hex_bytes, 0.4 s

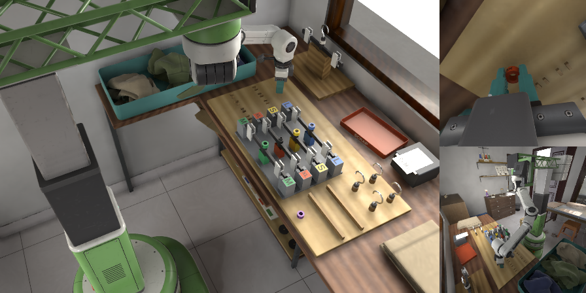R 227 1170 1359, 0 100 0, -14 0 -99, 21. Base. Camera 1223, -1 75 66, 100 2 0

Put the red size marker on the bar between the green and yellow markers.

832BF05AF7F180B757FF6800800800
